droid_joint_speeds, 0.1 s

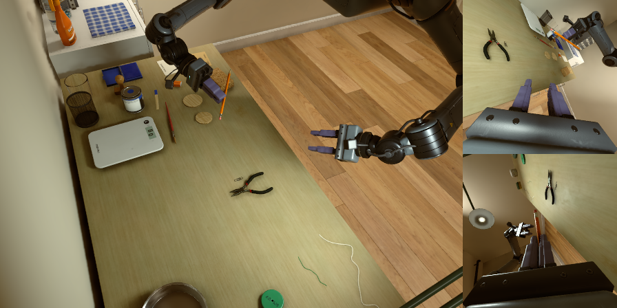R joints 52 10 -49 56 -83 19 -80, 470 82 916, -38 85 -37, 9 -36 -93, 7. L joints -44 31 39 116 -70 20 -125, 279 330 878, 53 -75 -40, -48 -65 59, 34. Torso joints 494. Base. Camera 775 867 1611, -26 -60 -75, -91 40 0

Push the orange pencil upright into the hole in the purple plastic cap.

[0.50, 0.04, -0.89, -0.17, -0.04, 0.84, -0.61, 1.00, 0.60, 0.51, -0.83, -0.19, 0.18, 0.32, 0.32, 0.64, -0.003, 0.000, 0.000, 0.00]
